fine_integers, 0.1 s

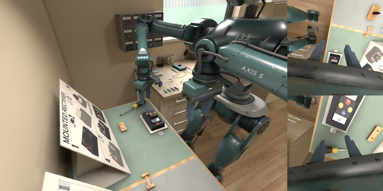R 414 -164 108, 0 0 -100, 82 58 0, 50. L 362 152 223, 1 0 -100, 100 1 1, 51. Base. Camera 647 416 528, -31 -79 -54, -92 39 -5
41406,-16404,10838,-14411,-27864,-3,4995,36165,15209,22350,22102,22282,99,5053,0,0,0

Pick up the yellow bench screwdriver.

41637,-18755,10794,-9913,-29761,18,4994,36122,15240,22342,22104,22284,102,5053,-9,16,1
